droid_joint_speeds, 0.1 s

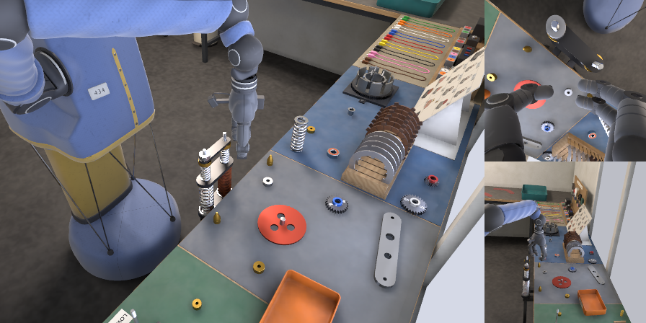R joints 134 21 -115 104 -74 37 45, 706 -41 163, 0 -1 -100, -56 83 -1, 38, tips 0 -31 159, 15 29 160, -15 29 160. Torso joints 459. Base. Camera 1088 -664 782, -38 63 -68, 84 54 3

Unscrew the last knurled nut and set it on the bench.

[0.10, 0.18, 0.00, 0.16, 0.01, 0.10, 1.63, 0.75, 0.000, 0.000, 0.000, 0.000, 0.000, 0.000, 0.000, 0.000, 0.000, 0.017, 0.000, 0.000, 0.00]
